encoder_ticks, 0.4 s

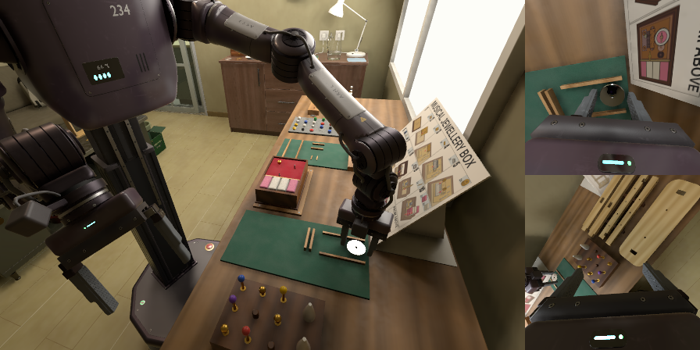R joints -16 5 -9 139 9 -88 29, 439 -182 230, 56 7 -82, -36 -88 -32, 110. L joints 74 16 -112 37 -62 11 35, 607 230 24, 0 0 -100, 99 15 0, 56. Torso joints 780. Base. Camera 709 -211 550, -55 59 -59, 75 65 -5
1870,2100,1943,3626,2150,1048,2376,110,2895,2229,779,2464,1342,2168,2446,56,780,0,0,2048

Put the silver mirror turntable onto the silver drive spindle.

1870,2100,1943,3626,2150,1048,2375,110,2893,2225,778,2458,1343,2170,2444,48,780,0,0,2048
